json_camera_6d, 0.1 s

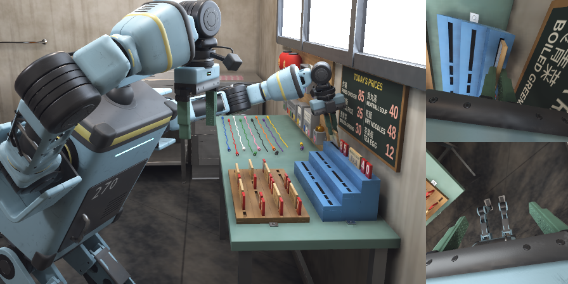R -29 -33 892, 1 96 27, -41 25 -88, 110. L 420 -40 1544, 26 93 26, 97 -25 -5, 7. Base. Camera 541, -1 -96 -27
{"right": {"position": [-0.029, -0.033, 0.892], "rotation": [0.914, 0.102, -0.393, -0.406, 0.248, -0.880], "gripper": 0.110}, "left": {"position": [0.420, -0.040, 1.544], "rotation": [-0.020, -0.264, 0.964, 0.966, -0.253, -0.049], "gripper": 0.007}, "base": [0.000, 0.000, 0.000]}

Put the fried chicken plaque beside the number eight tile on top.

{"right": {"position": [-0.029, -0.033, 0.892], "rotation": [0.914, 0.102, -0.393, -0.406, 0.249, -0.880], "gripper": 0.110}, "left": {"position": [0.420, -0.039, 1.544], "rotation": [-0.021, -0.265, 0.964, 0.966, -0.254, -0.048], "gripper": 0.000}, "base": [0.000, 0.000, 0.000]}
